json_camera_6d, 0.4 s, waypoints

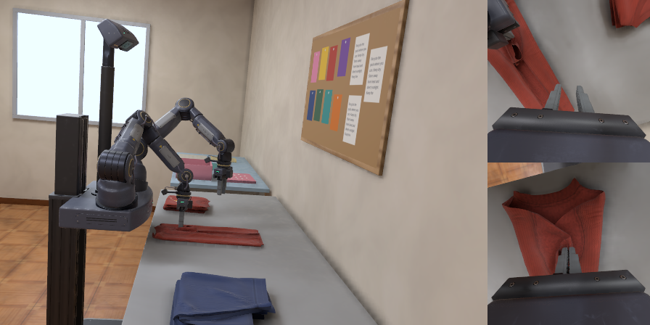R -286 284 1855, -8 100 -5, -11 4 99, 2. L -108 142 1965, -10 98 16, 41 -11 91, 29. Base. Camera 642, 10 -98 -16
{"right": {"position": [-0.286, 0.284, 1.855], "rotation": [-0.991, -0.080, -0.111, -0.114, 0.037, 0.993], "gripper": 0.002}, "left": {"position": [-0.108, 0.142, 1.965], "rotation": [-0.907, -0.155, 0.391, 0.409, -0.108, 0.906], "gripper": 0.029}, "base": [0.000, 0.000, 0.000]}

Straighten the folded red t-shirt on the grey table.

{"right": {"position": [-0.286, 0.284, 1.857], "rotation": [-0.990, -0.081, -0.111, -0.114, 0.038, 0.993], "gripper": 0.024}, "left": {"position": [-0.108, 0.142, 1.965], "rotation": [-0.907, -0.155, 0.391, 0.409, -0.108, 0.906], "gripper": 0.029}, "base": [0.000, 0.000, 0.000]}
